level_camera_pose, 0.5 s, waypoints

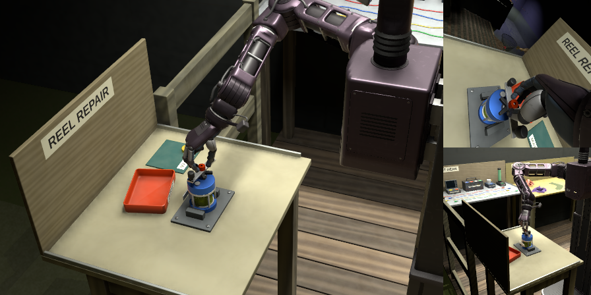R -100 944 1218, 1 100 0, -95 1 -31, 18, tips 13 25 104, 21 56 105, 5 55 105, -8 34 48, -19 34 44. Base. Camera 1075, -3 59 81, 100 6 0
R475736554501600500405501469018t500500500i500500500m500500500r500500500l500500500 B500500500

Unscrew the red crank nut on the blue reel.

R474736554500600500424501565022t500497500i499501500m500501500r500500504l501499504
